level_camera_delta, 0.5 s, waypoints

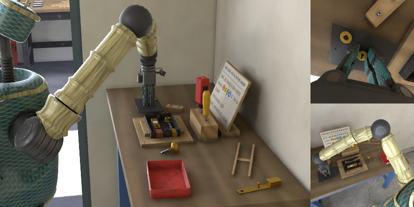R -34 802 2117, 0 100 0, 17 0 -99, 25. Base. Camera 852, 0 36 93, 100 0 0

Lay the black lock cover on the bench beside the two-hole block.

R500523500500501500475 B500500500
